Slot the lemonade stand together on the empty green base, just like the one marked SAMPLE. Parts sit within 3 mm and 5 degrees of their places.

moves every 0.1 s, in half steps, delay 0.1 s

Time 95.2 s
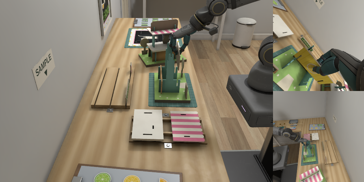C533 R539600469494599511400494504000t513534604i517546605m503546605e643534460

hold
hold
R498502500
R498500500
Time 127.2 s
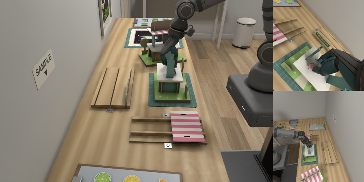C533 R533611465536593492407536496000t513533605i517545605m503544605e616535477

R486504501
R490504501498500502500
R498502500500500516500t499512495i500494498
R508498499499500530500
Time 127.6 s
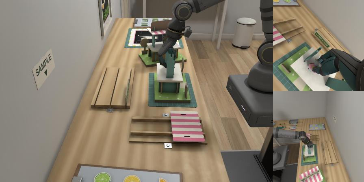C533 R531612465536593491407536496000t513533605i517545605m503544605e614536478

R516498498500500544500
R520498500501500548500
R520502500503502550500
R518502502503502548500
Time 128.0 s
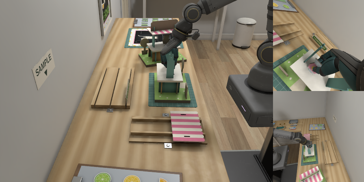C533 R533612464517598491401517496000t513533604i518546605m503544605e623533472

R513502505504502536500
hold
hold
hold
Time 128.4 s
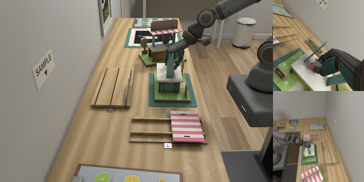C533 R534612465495600493400495497000t513533604i518546605m503544605e633533465

hold
Rt500511496i499493497m501494497
hold
R500500500498500502500
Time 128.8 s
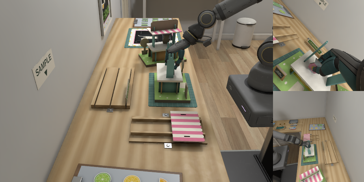C533 R534612465494600494400494497000t513533604i518546605m503544605e633533464

R500502502498500504500
hold
R500502502500500504500
R500502500500500504500
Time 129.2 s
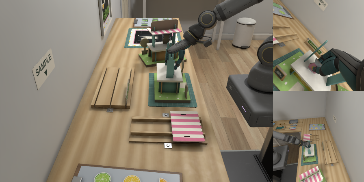C533 R535612465493600493400493497000t513533604i517545605m503544605e633533464

R500502500501500506500
R502502500501500506500
R500502502
R500502502500500504500
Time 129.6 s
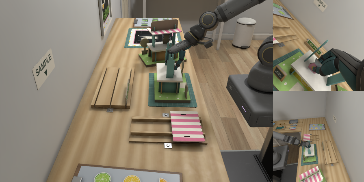C533 R535613465490599493401490497000t513533604i517545605m503544605e634533464

R500502502500500504500
R500502502501500506500
R500502502
hold
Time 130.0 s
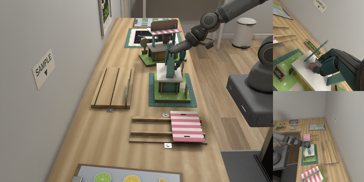C533 R535613465488599494401487497000t513533604i517545605m504544605e635533464

Rt500506498i500497499m500497498
Rt500499500i500499500m500499500
Ri500501500m500501500
Rt500498500i500502500m500502500
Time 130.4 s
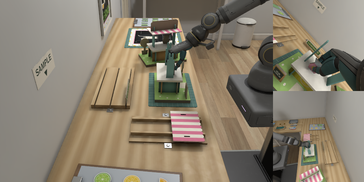C533 R535613465486599494401486497000t513533604i518546605m503545605e635533465

Rt500498500i500503500m500503500
Rt500498500i500503500m500503500
Rt500495500i500505500m500506500
Rt500496500
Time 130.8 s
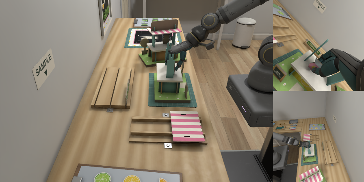C533 R535613465486599494401486497006t513530604i518549605m503547605e635533465

Rm500504500
hold
hold
hold
R502482502t500497500i500503500m500503500
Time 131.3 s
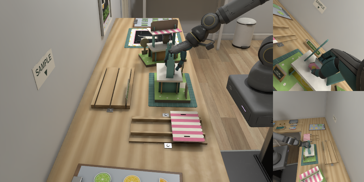C533 R535613465486599494401486497014t513526604i518553605m503553605e635533465

R504462504e524504474
R506434503
R509414505t500498500i500502500m500502500
R506392503t500493500i500507500m500507500
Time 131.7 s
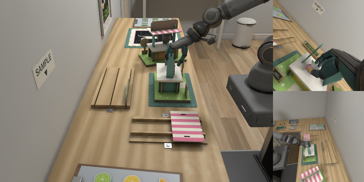C533 R536606465486599494401486497019t513524604i518555605m503555605e638533462

R504382496t500487500i500512500m500512500
R503400466502500498500t500483500i500516500m500516500
R503432429504500496500t500481500i500518500m500518500
R504478399505502493500t500481500i500518500m500518500e512516457
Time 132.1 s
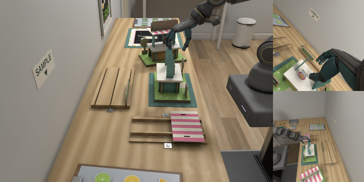C533 R536589463487599494401486496046t513510605i518569606m503569606e644535455

R505514383505502491500t500481498i500515499m500519499e506516455
R504538375505502491500t500483496i500517495m500518496
R504546373505500491500t500483493i500517492m500516494
R504550373505500493500t502483490i500517490m500516491
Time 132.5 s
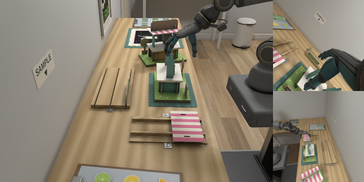C533 R537591444491600498400491497081t513488602i518590603m503591604e645538448

R506552373505500493500t501487492i500512492m500512492
R504560377505500493500t499493495
R505568383505500493500t499498498
R503582393505500493500
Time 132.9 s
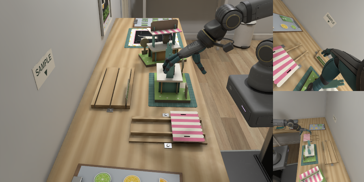C533 R538599424495600502400495497081t513474594i518604594m503605595e643541440

R504594403503500494500
R504602415503500494500
R503604427
R503590445502500496500
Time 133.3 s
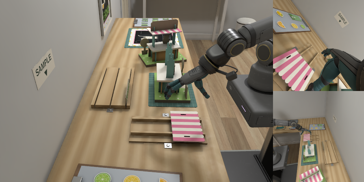C533 R538614408498600505400498497081t513474594i518605594m503606595e639547430

R502572462
R500544480
hold
hold
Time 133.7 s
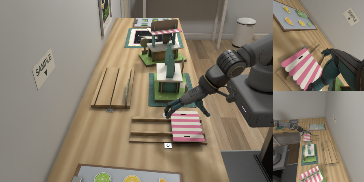C533 R539626402500600505400500498081t513474594i518605594m503606595e636553423

R500500500
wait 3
R498510502
R498522502
R498540504
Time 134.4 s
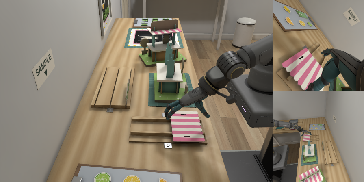C533 R539626401500600505400500497081t513474594i518605594m503606595e636553423

R498550504t500502502i500497502m500498502
R498552504i500499500m501500500
R498544504t500504503i500497502m500499501
R500528504i500497502m500496503
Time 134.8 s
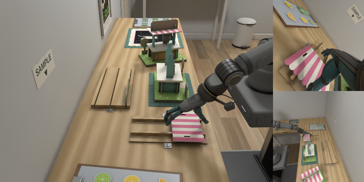C533 R538633402500600505400500497081t513475595i518603595m503605596e634555421

Rt500501500i500499501m500498501
Rm500498501
R498500502i500500501
Rt500503502i500497502m500498501
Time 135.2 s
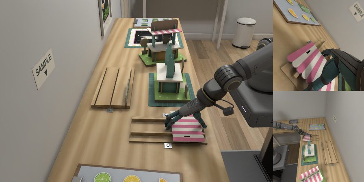C533 R539637402500600505400500497081t513477596i518602596m503602597e633556420

Ri500496503m500496503
Rt500504503i500494504m500496503
Rt500503502i500495503m500496503
Ri500494503m500496503
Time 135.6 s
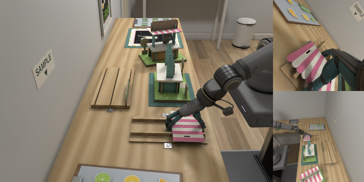C533 R538637402500600505400500497081t513480598i518597600m503599600e633556420

Rt500503501i500498501m500495503
Rt500497498m500495503
Rt500497498m500495503
Rm500495502
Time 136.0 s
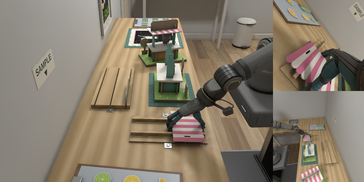C533 R538637402499600505400500497081t513480598i518595601m503595603e633556420

Rm500494502
Rm500493502
hold
hold
Rm500494501
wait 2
Rt500502501i500498501m500499500
Rt500505503i500495502m500498501
Rt500507503i500494502m500497501
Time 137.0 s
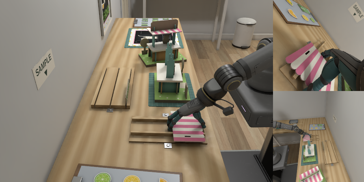C533 R538637402499600505400499497081t513479598i518594601m503591604e634556420

Rt500504502i500496502
Rt500504501i500496501m500495501
Rt500504501i500494502m500494501
Rt500504502i500493503m500493502
R500500502i500493503
R500488502
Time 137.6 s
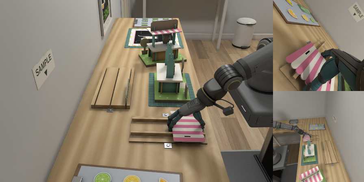C533 R538637402499600505400499497081t513484600i518593602m503590604e634556420

R500476502
R500462502t500504501m500498500
R500456502
R498466502
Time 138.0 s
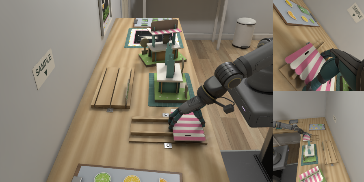C533 R539634402499600505400500497081t513483600i518593602m503587606e634555421

hold
hold
hold
hold
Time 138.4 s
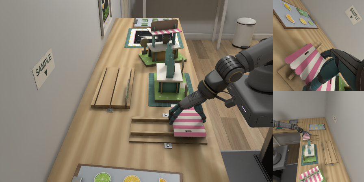C533 R538630402500600505400500497081t513484600i518593602m503587605e635554422

hold
R499482512
R498464522
R494432541
R491408555
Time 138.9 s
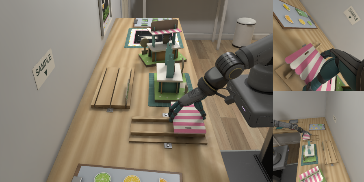C533 R538626404500600505400500497081t513484600i518593602m503587605e636553423

R491388567498500500500t499503500m501499500
R491380573
R490380581
R487384588498502500500t499503501i499491502
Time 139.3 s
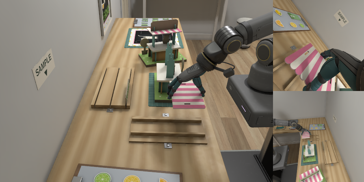C533 R537609414499600504400499497081t513484599i518592603m504587605e638545431

R486398602
R483414616498502500500i499493502e502470556
R483438630498500500500e497474555
R482458638496500498500e491476553
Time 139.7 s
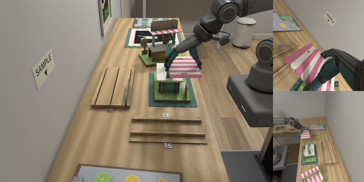C533 R535593430499600503400499498081t512483599i518591603m504587605e639539441

R480476643
R480488645496500500500
R482496642
R483504632498502500500
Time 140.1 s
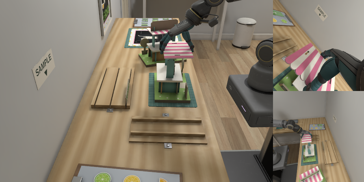C533 R533588453499600500400499498081t512483599i518591603m504587605e637536450

R486520600
R490534563t501503501m499499500
R497530530500500500500
R499518512
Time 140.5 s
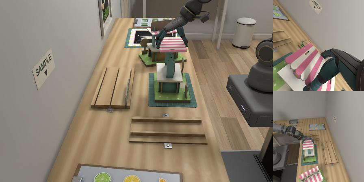C533 R531592468499600499400499498081t513483599i518591603m503587605e634534458

hold
hold
hold
hold
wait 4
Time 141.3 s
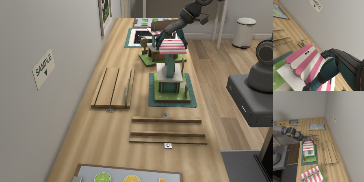C533 R531593469499600500400499498081t513483599i517591603m503587605e634533459

R498504500502500502500t499503501
R496508498504500502500
R496510498
R498508498
R498506500
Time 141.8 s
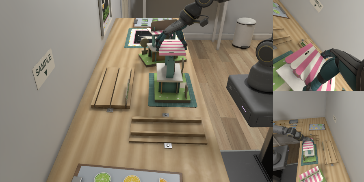C533 R531594468498600501400498498081t513483599i517591603m503587605e634533459

R498506502
R498506502
R500508502
Rt499503501m501499500
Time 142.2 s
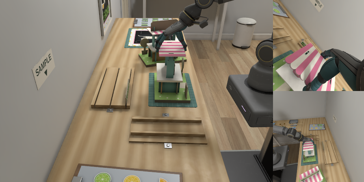C533 R531595469498600502400498498081t513483599i517591603m503587605e633533459

hold
hold
Ri500493502
hold
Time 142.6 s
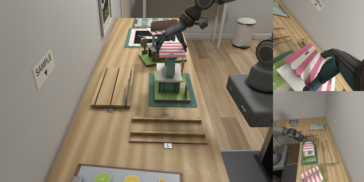C533 R531596468498600501400498498081t513483599i518591603m504587605e633533459

hold
R498514500
R498526502
R498534502
R498528502
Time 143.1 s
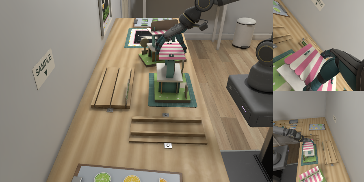C533 R531598469498600501400498498081t513483599i518591603m504587605e633533459

R498518500
hold
hold
hold
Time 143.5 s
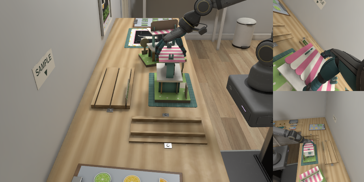C533 R531601468498600501400498498081t513483599i518591603m504587605e632533460

hold
Rt500502500i500497501
Rt500501500i500500501
Rt500499500i500501500m500501500
Rt500498499i500501499m500502500
Rt500497499i500502498m500503500
Rt501497498i500504497m500504499
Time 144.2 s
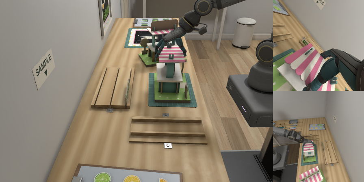C533 R531601468498600501400498498081t513481599i518594602m504588605e632533460

Rt501493495i500509493m500512494
Rt499493494i500510491m500513492
Rt499496497i500509492m500510494
Rt499501501i500502498
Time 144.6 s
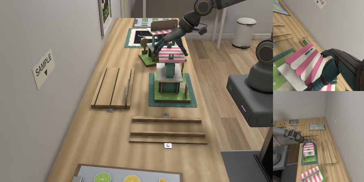C533 R531601468498600501400498498081t513475594i518600598m504598601e632533461

R500490500t500504503i500498502
R500472500
R494446499498502500500
R483422496
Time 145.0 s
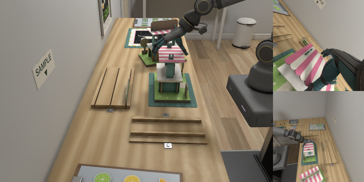C533 R531600468498600501400498498081t513476595i518602596m504602598e632533460

R459420488t500503503i500495504m500494504
R427436475496502498500t500510506i500490507m500488507
R400464468492504499500t500510506i500488507m500487507
R382498463490506501500t500509505i500485506m500487504
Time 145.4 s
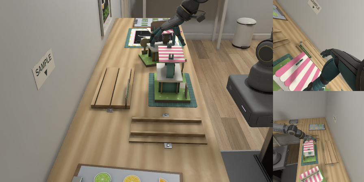C533 R526589466499600501400499499081t513480598i518598600m504597601e630533463

R378530462490506501500t500507503i500485503m500488501
R377558460492506501500t500510502m500488500
R388584461494506501500t500512502i500491500m500488500
R400602464494504501500t500509501i500489500m500488500
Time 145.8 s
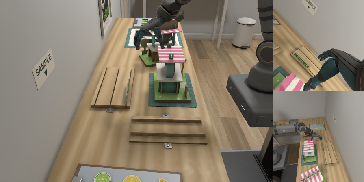C533 R507590461499600495400500502078t512491603i517580605m504581605e610538483

R419614470496504500500t500508500i500488500m500488500
R435620474496502500500t500511500i500488500m500488500
R452612481t500512500i500488500m499488500
R465594487t500512500i500488500m499489500
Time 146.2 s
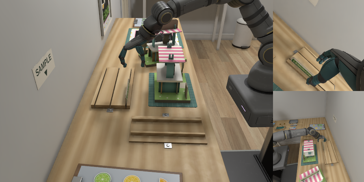C533 R492607456500600492400500505052t513503604i517567605m504567605e593548484

R477566492t500511500i500495500m500495500
R488536497t500511500i500496500m500496500
Rt500504500m500499500
R500504500t500502499i500495499m500497499
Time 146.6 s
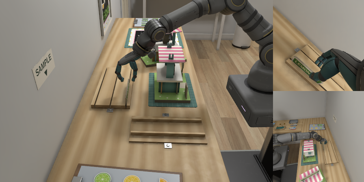C533 R487619454500600492400500505029t513517605i517558605m503557605e586554483

Rt500501500i500499500m500499500
Ri500499500
Rt500506499i500498499m500499500
Rt500502500i500501500m500500501
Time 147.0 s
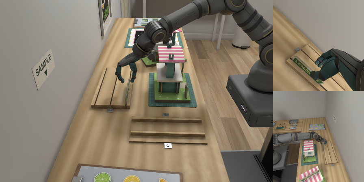C533 R487620454499600492400500505023t513519604i517555605m503556605e586554483

R500498502t500502500i500499500m500499500
Rt500505499i500498499m500498499
Rt500501500i500501500m500500499
Rm500501500
R500498500
